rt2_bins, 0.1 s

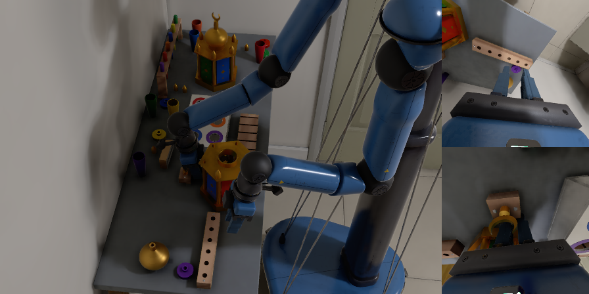R 485 -118 18, -20 4 -98, -19 -98 0, 16. L 431 214 187, 24 0 -97, 6 100 2, 27. Base. Camera 592 1054 1404, -11 -67 -73, -99 16 0

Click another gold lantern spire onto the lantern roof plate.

0 128 128 133 128 128 128 254 128 128 128 128 128 128 181 128 128 128
